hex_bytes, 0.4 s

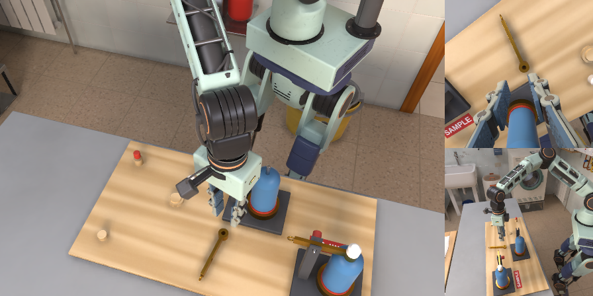R 10 688 381, 1 100 1, -82 0 57, 30. Camera 1687, 0 79 61, 100 0 0

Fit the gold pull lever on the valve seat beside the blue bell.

937849A9F804803644C8C
